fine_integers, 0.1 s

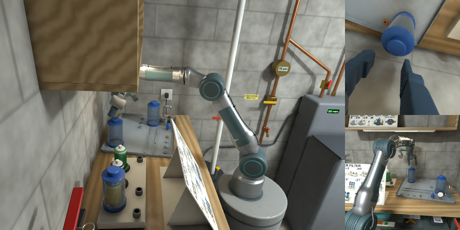R 740 137 197, 40 18 -90, -42 91 0, 56. Base. Camera 51 1014 720, 34 -84 -42, -91 -40 7
74008,13679,19706,-5853,26263,1318,5627,0,0,0

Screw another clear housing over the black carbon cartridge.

73814,13690,19067,-5852,26260,1323,5626,-7,-12,-3
